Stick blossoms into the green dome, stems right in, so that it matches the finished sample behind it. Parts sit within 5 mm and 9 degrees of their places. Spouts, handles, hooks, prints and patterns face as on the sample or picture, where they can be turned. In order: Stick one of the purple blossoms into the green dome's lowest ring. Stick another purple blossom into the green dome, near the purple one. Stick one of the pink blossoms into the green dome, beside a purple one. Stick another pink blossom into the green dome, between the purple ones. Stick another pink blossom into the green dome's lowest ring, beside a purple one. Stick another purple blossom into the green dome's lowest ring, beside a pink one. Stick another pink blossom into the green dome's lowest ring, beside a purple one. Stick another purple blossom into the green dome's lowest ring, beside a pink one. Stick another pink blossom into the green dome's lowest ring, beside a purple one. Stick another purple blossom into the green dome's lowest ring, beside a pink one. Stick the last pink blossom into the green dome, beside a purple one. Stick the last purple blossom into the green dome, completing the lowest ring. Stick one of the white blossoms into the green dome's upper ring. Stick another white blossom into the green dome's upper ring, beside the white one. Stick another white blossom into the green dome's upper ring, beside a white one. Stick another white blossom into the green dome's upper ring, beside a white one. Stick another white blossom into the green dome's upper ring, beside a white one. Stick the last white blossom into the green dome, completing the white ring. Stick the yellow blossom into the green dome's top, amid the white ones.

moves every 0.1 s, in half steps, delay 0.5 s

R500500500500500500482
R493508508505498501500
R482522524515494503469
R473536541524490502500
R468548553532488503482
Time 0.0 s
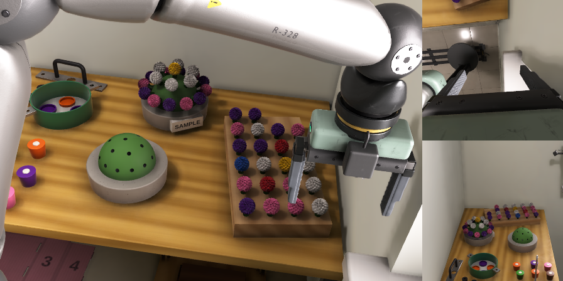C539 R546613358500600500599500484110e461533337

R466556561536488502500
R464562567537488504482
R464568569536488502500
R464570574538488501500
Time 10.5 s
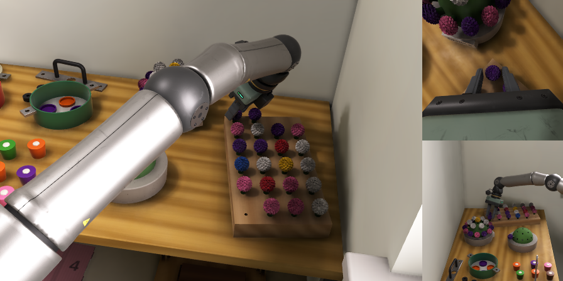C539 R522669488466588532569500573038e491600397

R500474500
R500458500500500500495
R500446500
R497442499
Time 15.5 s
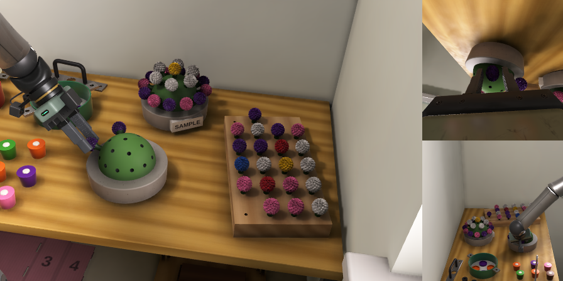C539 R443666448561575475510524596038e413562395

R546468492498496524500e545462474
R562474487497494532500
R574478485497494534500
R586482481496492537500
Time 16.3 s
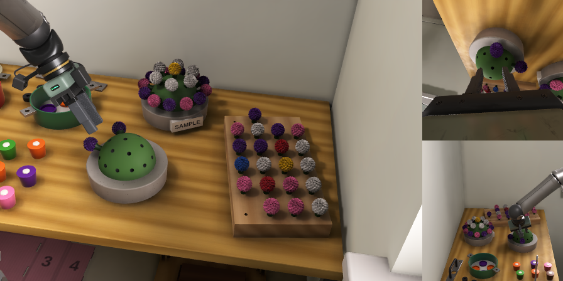C539 R451652448546586475501527596038e426551386

R596510470501492534500
R595516468502492536500
R593518469502490536500
R596518470502490536500
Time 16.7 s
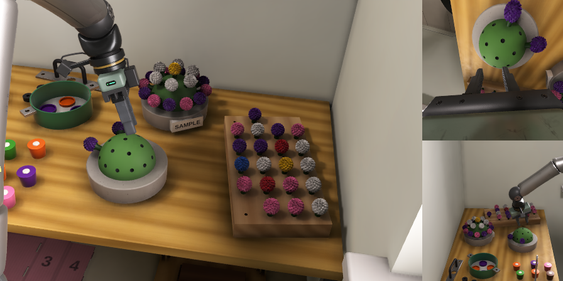C539 R471650443522595476487527595038e444547381

R594520471504492535500
R591522473506492534500
R585520474506490534500
R575518478506492534500e579564501
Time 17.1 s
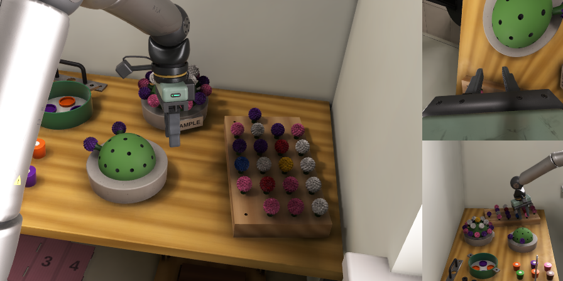C539 R492653436497597477475521594038e462550379

R561516481504494528500
R545514486503496517500
R526508492502498508500
R508502498
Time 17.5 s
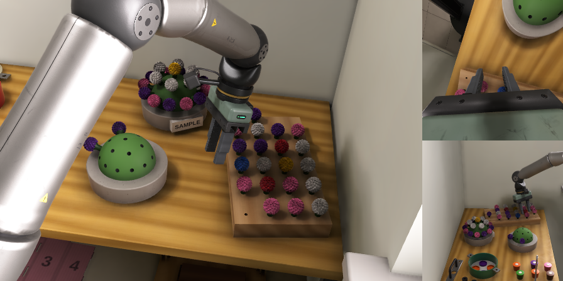C539 R513657430473594479464510593038e483562378

hold
hold
R495524499
R490544499
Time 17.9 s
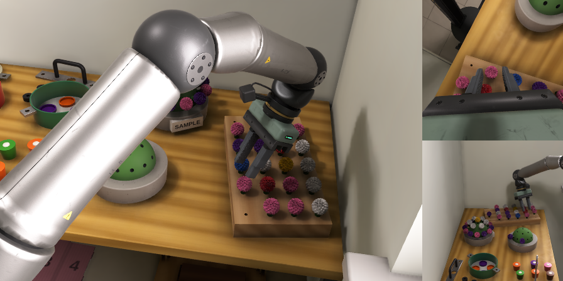C539 R525660426458588481459500591038e493572378

R490544499
R494532497
R496518498
R497508499500500500483
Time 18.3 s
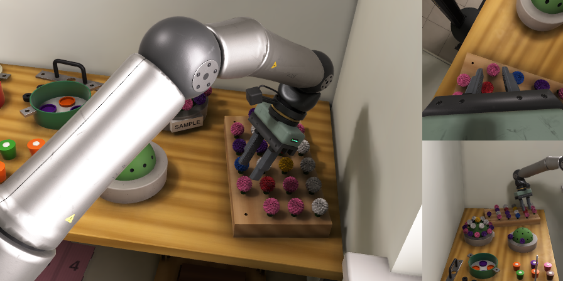C539 R525661426457588481459500591038e493572378

R497504499
R500504500
R500500500
R500492500
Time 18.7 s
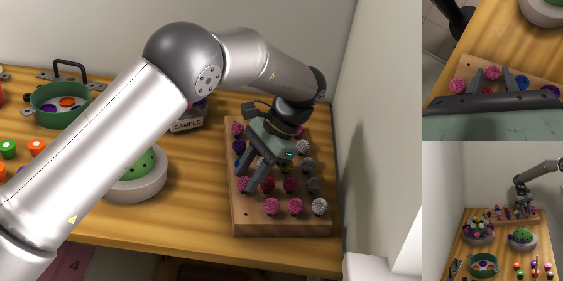C539 R523669425457588481459500591038e494574379

R500476500
R500458500
R500446500500500500495
R497440499
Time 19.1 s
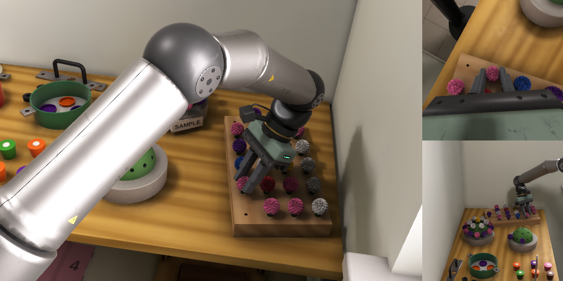C539 R523670425457588481459500591025e494574379

R478448499501498495500
R457458497504496486500
R434466494505492476500
R420472493507490468500
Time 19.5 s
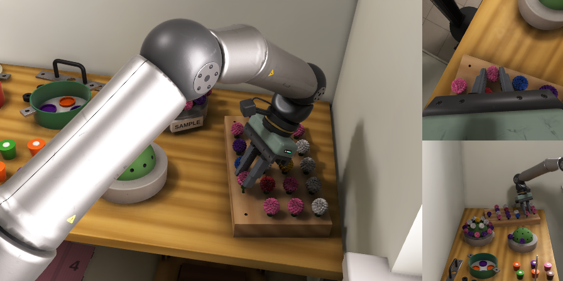C539 R523663425457588481459500591024e492570377

R408478493508490465500
R404482493506490466500
R402488494506490466500
R400490495505490465500
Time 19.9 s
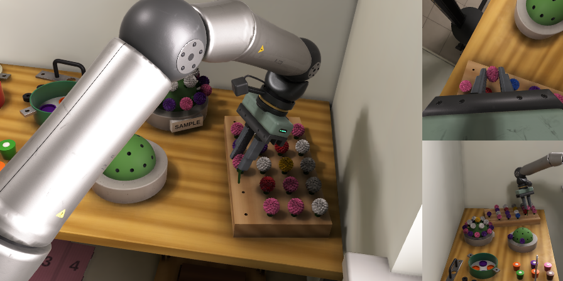C539 R517653425464592482457501590024e482557373

R400494495505490465500
R401498500503490466500
R402500501503490466500
R401504504503490466500
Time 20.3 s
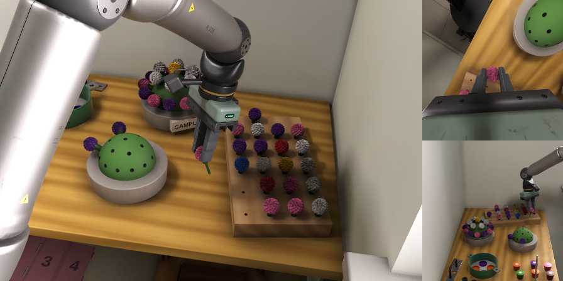C539 R496648423491598485451508587024e461541365

R400510507503490466500
R402514510502492467500
R406522517501492465500
R414528524501490465500
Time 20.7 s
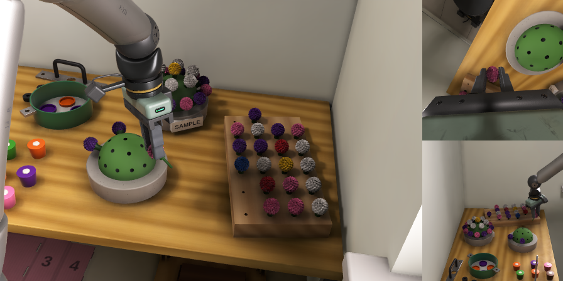C539 R474647423519598489448519583024e444535359

R426536531501492465500
R439540535502492467500e432552574
R456540539501494474500
R471536533501496481500
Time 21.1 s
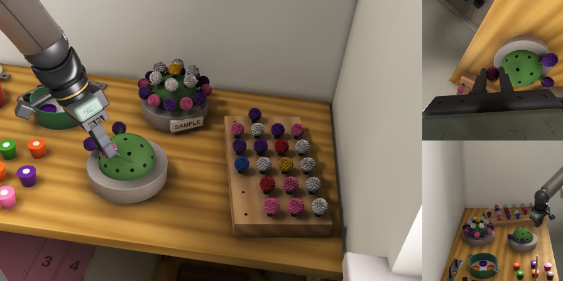C539 R452650424544589494449531580024e432536364

R486522520
R495506507501498497500
hold
R502500499
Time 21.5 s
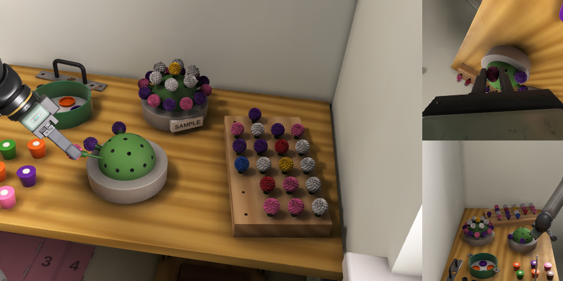C539 R437658431566575498453544577024e419546380

hold
R508502502
R516506504
R523508508
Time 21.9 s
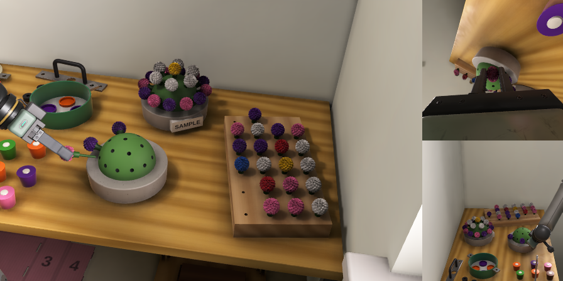C539 R434661435571571499455546576024e416550384

R526510508
R531512510
R535516512
R534514511
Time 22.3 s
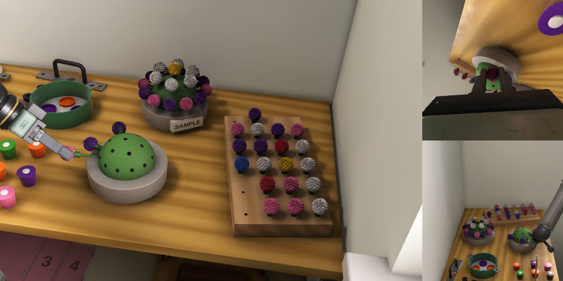C539 R435662436571571499455546576024e416550384

R528512509
hold
hold
R508502502
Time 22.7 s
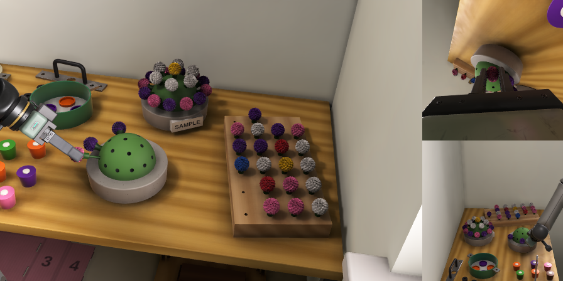C539 R440664437570571499455546576023e418551386

hold
R508502502499500498510
R505500501
R502498499
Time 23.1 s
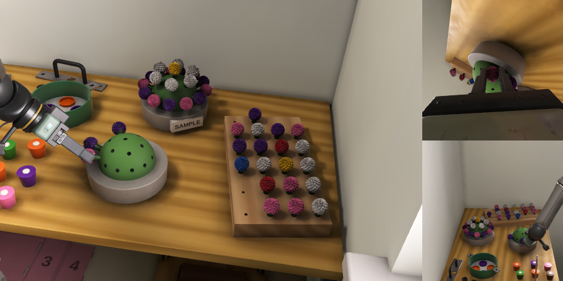C539 R444666438570571499455546576024e419552387

R500496500
R494490501
R480472502
R474456499501500502504
R498452492501502506500
R531456489502504511500
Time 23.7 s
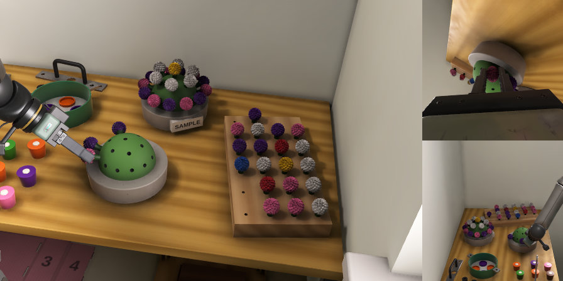C539 R444665438571571498455547576034e419552387

R562464483504508519500
R579472477507510524500
R591484473507510528500
R597494472505510529500
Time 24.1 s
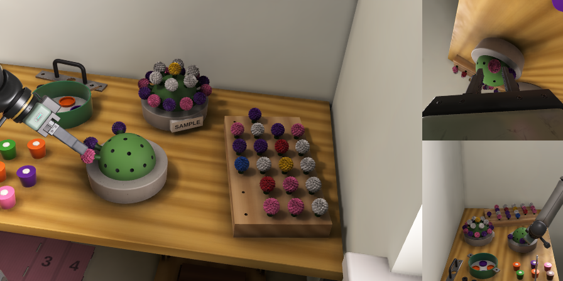C539 R441657438569572499454545577038e420548381

R599500471504510528500
R599504471506512527500
R599510471504512528500
R600512473503512526500
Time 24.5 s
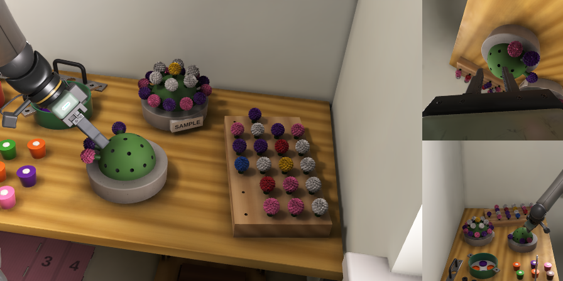C539 R457651433556583498453534581038e431539370

R600512473503512526500
R599514471502512527500
R599514471502512527500
R597514472502510527500
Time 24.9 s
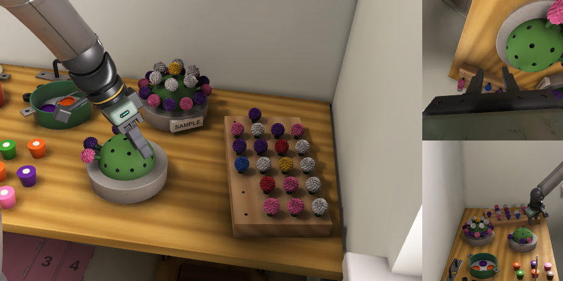C539 R479652427537593497454521586038e443537363

R598514474500510528500
R598516474500512528500
R596516475499512526500
R592514472499512526500
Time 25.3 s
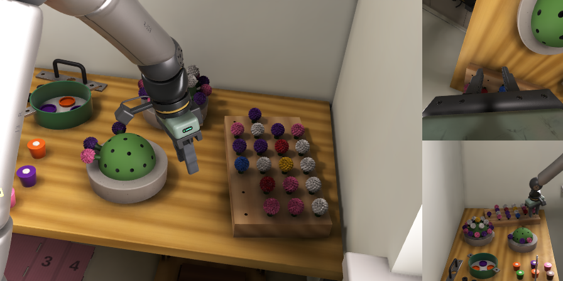C539 R501655420517599496460511591038e458539362

R581514476499510522500
R565512481499506514500
R536506491
hold
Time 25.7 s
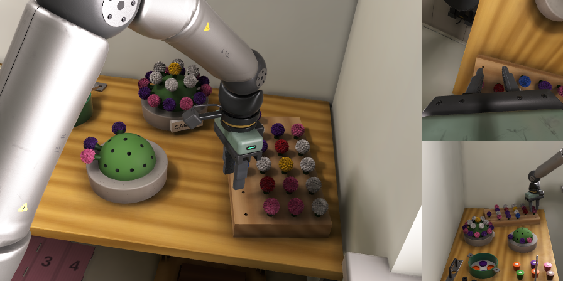C539 R523658414495600495466503594038e476547362

hold
hold
R497522499
R496544500
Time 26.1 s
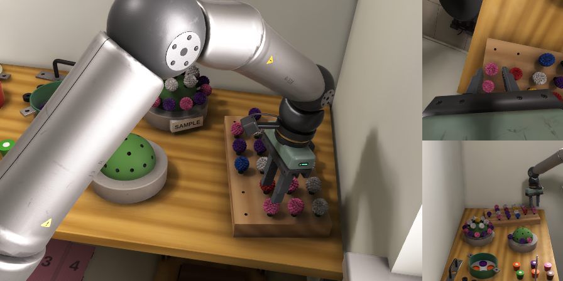C539 R537660410483598495471500596038e489556362

R496546500
R497532499500502500500
R497518499
R498508501500500500483
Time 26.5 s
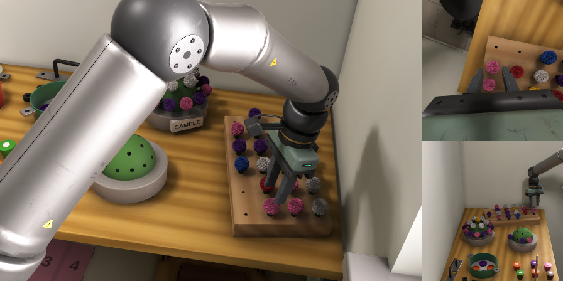C539 R537662410484599495471500596038e489556362

R500504500
R500504500
R500500500
R500492500
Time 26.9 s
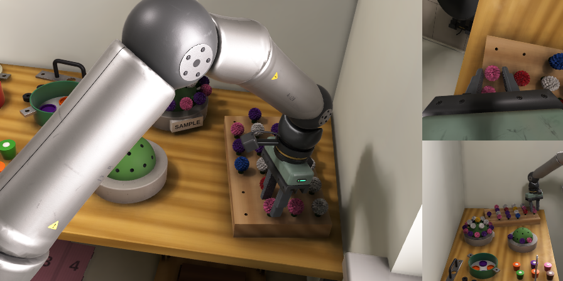C539 R536670410483599495472500596038e491559364

R499476498
R499460498
R500446500500500500496
R497440502
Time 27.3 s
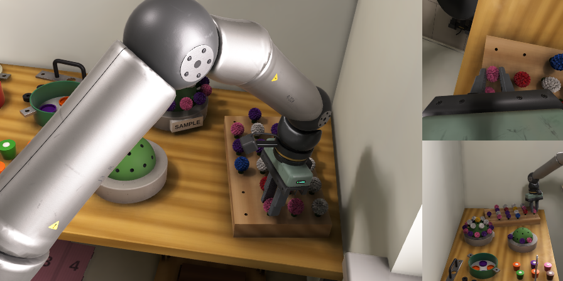C539 R536670410483599495471500596024e491559364

R483444510495504496500
R464454521492510491500
R446462531488516484500
R436468537485520478500
